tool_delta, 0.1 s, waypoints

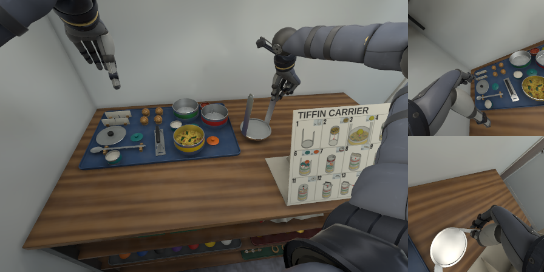R 277 373 599, -19 98 -11, 83 22 52, 0, tips 16 41 123, 23 53 125, 6 54 125, -10 42 56, -22 41 51. L -222 190 413, 0 100 0, 44 0 -90, 96, tips 15 12 123, 21 -106 124, 4 -106 125, -13 -107 122, -28 -104 102. Head -26 44. Camera 549, 0 70 72, 100 0 0

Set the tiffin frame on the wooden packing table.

R510462506501494475501t505540474i496479489m499480487r501500500l500500500 L499501500500500500500
